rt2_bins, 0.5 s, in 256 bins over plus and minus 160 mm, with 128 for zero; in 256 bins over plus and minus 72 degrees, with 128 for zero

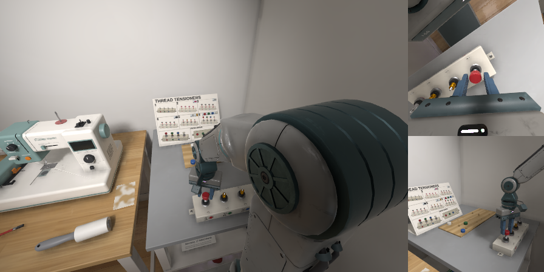R 364 32 100, 0 0 -100, 47 88 0, 36. Base. Camera 9 128 633, 79 -20 -57, -25 -97 0

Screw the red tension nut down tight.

0 128 128 128 128 128 233 172 128 128 128
